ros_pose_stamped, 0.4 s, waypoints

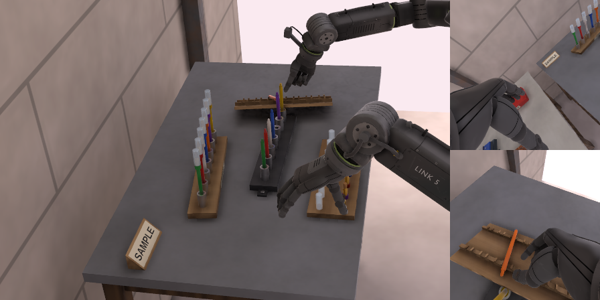R 546 -358 889, 42 52 -74, 14 -84 -52, 11, tips 13 23 105, 13 56 105, 6 37 62, -8 34 55, -18 33 50. L 363 437 1117, 0 0 -100, -100 0 0, 81, tips 13 10 103, 18 -89 104, 3 -90 105, -11 -90 102, -24 -88 86. Base. Camera 217 1435 1929, 23 -80 -56, -97 -22 -9
right_pose: {position: {x: 0.5457, y: -0.3581, z: 0.8895}, orientation: {x: -0.933, y: -0.006, z: -0.229, w: 0.278}}
right_gripper: {position: 0.0108}
right_thumb: {thumb_x: 0.0127, thumb_y: 0.0229, thumb_z: 0.1047}
right_index: {index_x: 0.0130, index_y: 0.0559, index_z: 0.1053}
right_middle: {middle_x: 0.0056, middle_y: 0.0368, middle_z: 0.0620}
right_ring: {ring_x: -0.0081, ring_y: 0.0336, ring_z: 0.0551}
right_little: {little_x: -0.0181, little_y: 0.0326, little_z: 0.0498}
left_pose: {position: {x: 0.3635, y: 0.4366, z: 1.1171}, orientation: {x: 0.707, y: -0.707, z: 0.000, w: 0.001}}
left_gripper: {position: 0.0806}
left_thumb: {thumb_x: 0.0126, thumb_y: 0.0104, thumb_z: 0.1033}
left_index: {index_x: 0.0177, index_y: -0.0891, index_z: 0.1042}
left_middle: {middle_x: 0.0034, middle_y: -0.0896, middle_z: 0.1052}
left_ring: {ring_x: -0.0105, ring_y: -0.0901, ring_z: 0.1021}
left_little: {little_x: -0.0236, little_y: -0.0879, little_z: 0.0857}
base: {forward: 0.0000, left: 0.0000, turn_left: 0.000}

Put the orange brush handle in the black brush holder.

right_pose: {position: {x: 0.5443, y: -0.3454, z: 0.8619}, orientation: {x: -0.933, y: -0.004, z: -0.228, w: 0.278}}
right_thumb: {thumb_x: 0.0128, thumb_y: 0.0229, thumb_z: 0.1046}
right_index: {index_x: 0.0129, index_y: 0.0560, index_z: 0.1053}
right_middle: {middle_x: 0.0055, middle_y: 0.0368, middle_z: 0.0621}
right_ring: {ring_x: -0.0082, ring_y: 0.0337, ring_z: 0.0549}
right_little: {little_x: -0.0180, little_y: 0.0326, little_z: 0.0499}
left_pose: {position: {x: 0.3633, y: 0.4364, z: 1.1172}, orientation: {x: 0.707, y: -0.707, z: 0.000, w: 0.001}}
base: {forward: 0.0000, left: -0.0001, turn_left: 0.000}
